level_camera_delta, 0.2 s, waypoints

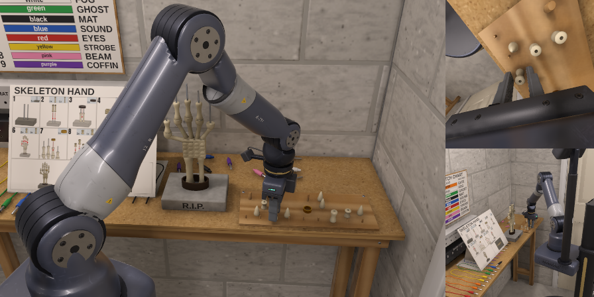R 123 643 796, -1 100 0, 32 0 95, 26. Base. Camera 674, 0 50 87, 100 1 0

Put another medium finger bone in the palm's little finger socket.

R500500500500502499474 B500499500
